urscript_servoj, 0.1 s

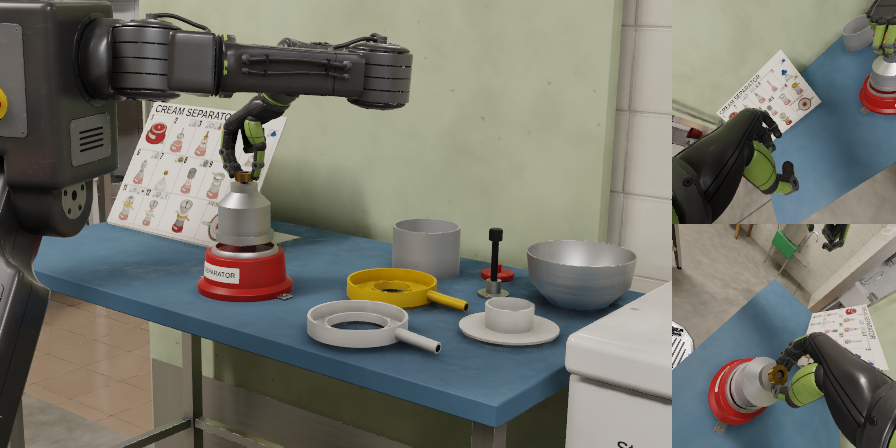R joints 81 62 -83 108 101 -57 -27, 451 -194 213, 0 -1 -100, 37 93 0, 27, tips 14 25 124, 24 68 125, 7 66 126, -10 43 56, -22 42 51. L joints 114 50 -105 111 86 -57 36, 493 143 315, -1 -1 -100, -87 49 1, 25, tips 16 -19 106, 17 -74 107, 7 -43 74, -10 -40 66, -21 -40 59. Torso joints 431. Base. Camera -1216 -840 524, 94 27 -22, 28 -96 1
servoj([1.4182, 1.0863, -1.4444, 1.8882, 1.7674, -0.9936, -0.4704]) # right
rq_move(184) # right
set_thumb([0.014, 0.025, 0.124]) # right
set_index([0.024, 0.068, 0.125]) # right
set_middle([0.007, 0.066, 0.126]) # right
set_ring([-0.010, 0.043, 0.056]) # right
set_little([-0.022, 0.042, 0.051]) # right
servoj([1.9966, 0.8708, -1.8341, 1.9375, 1.4998, -0.9894, 0.6244]) # left
rq_move(189) # left
set_thumb([0.016, -0.019, 0.106]) # left
set_index([0.017, -0.074, 0.107]) # left
set_middle([0.007, -0.043, 0.074]) # left
set_ring([-0.010, -0.040, 0.066]) # left
set_little([-0.021, -0.040, 0.059]) # left
set_torso([0.431])
set_base([0.000, 0.000, 0.0000])

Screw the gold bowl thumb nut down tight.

servoj([1.4382, 1.1332, -1.4801, 2.0378, 1.4444, -0.9265, 0.0973]) # right
rq_move(224) # right
set_thumb([0.016, 0.037, 0.122]) # right
set_index([0.023, 0.064, 0.124]) # right
set_middle([0.006, 0.059, 0.123]) # right
set_little([-0.021, 0.042, 0.051]) # right
rq_move(188) # left
set_base([0.000, 0.000, -0.0007])
